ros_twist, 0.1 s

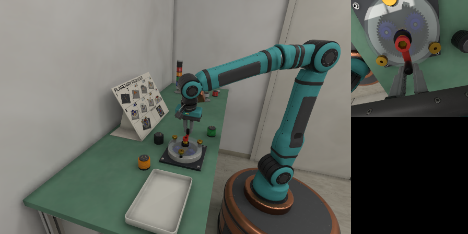R 502 220 108, 1 -19 -98, 100 6 0, 14. Camera 281 969 537, 32 -85 -42, -93 -37 4

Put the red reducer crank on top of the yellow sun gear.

twist: {linear: {x: 0.004, y: -0.002, z: -0.042}, angular: {x: 0.00, y: 0.00, z: 0.00}}
gripper: {position: 0.000}
